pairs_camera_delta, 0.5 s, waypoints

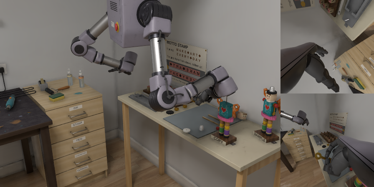R 271 44 1582, -58 67 47, 14 -48 86, 0, tips 15 38 109, 21 52 110, 5 45 63, -12 43 56, -28 40 52. L -166 -150 2105, -83 29 47, -46 10 -88, 96, tips 15 12 123, 26 -105 124, 5 -106 125, -16 -106 122, -40 -102 103. Base. Camera 1643, -3 -93 -37

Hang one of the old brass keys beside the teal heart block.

R: position x=+49 y=+58 z=-111 rotation rx=+1.9 ry=+10.7 rz=+31.9 thumb thumb_x=+1 thumb_y=+8 thumb_z=-3 index index_x=-1 index_y=-7 index_z=-5 middle middle_x=+0 middle_y=+0 middle_z=+1 ring ring_x=+0 ring_y=+0 ring_z=+0 little little_x=+0 little_y=+0 little_z=+0 | L: position x=+0 y=+0 z=+0 rotation rx=+0.0 ry=+0.0 rz=+0.1 | base forward=+0 left=+0 turn_left=+0.0
